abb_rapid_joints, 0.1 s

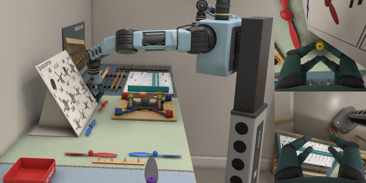R joints 116 98 -90 120 -79 114 70, 326 -423 254, 0 0 -100, -70 71 0, 42, tips 19 -29 131, 19 29 131, -19 29 131, -19 -29 131. L joints 89 31 -112 60 -74 64 51, 603 215 18, 6 -13 -99, 90 43 0, 16, tips 18 15 130, 19 -17 131, -19 -5 127, -19 7 127. Torso joints 722. Base. Camera -486 1550 509, 51 -82 -26, -84 -54 2
T_ROB_R: MoveAbsJ [116.2,98.1,-89.7,120.4,-79.4,114.2,70.0], vmax, fine, tool0;
T_ROB_R: g_MoveTo 42.0;
T_ROB_R: Set_thumb [18.6,-29.2,130.6];
T_ROB_R: Set_index [18.6,29.0,131.4];
T_ROB_R: Set_middle [-18.6,29.0,131.4];
T_ROB_R: Set_ring [-18.6,-29.0,131.4];
T_ROB_L: MoveAbsJ [88.9,30.6,-111.6,59.8,-73.8,64.0,51.0], vmax, fine, tool0;
T_ROB_L: g_MoveTo 15.6;
T_ROB_L: Set_thumb [18.4,15.0,130.2];
T_ROB_L: Set_index [18.6,-16.8,130.6];
T_ROB_L: Set_middle [-18.6,-4.7,127.4];
T_ROB_L: Set_ring [-18.6,6.8,127.3];
Set_torso [721.5];
Set_base [0.0,0.0,0.0];

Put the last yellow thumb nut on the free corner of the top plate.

T_ROB_R: Set_thumb [18.6,-29.9,131.2];
T_ROB_R: Set_index [18.6,29.3,131.4];
T_ROB_R: Set_middle [-18.6,29.3,131.4];
T_ROB_R: Set_ring [-18.6,-29.3,131.4];
T_ROB_L: MoveAbsJ [88.9,30.5,-111.6,59.8,-73.8,64.0,51.1], vmax, fine, tool0;
T_ROB_L: g_MoveTo 1.2;
T_ROB_L: Set_thumb [18.4,2.8,125.9];
T_ROB_L: Set_index [18.6,2.9,121.9];
T_ROB_L: Set_middle [-18.6,4.8,122.5];
T_ROB_L: Set_ring [-18.6,-2.7,122.7];
Set_base [-0.1,0.0,0.0];
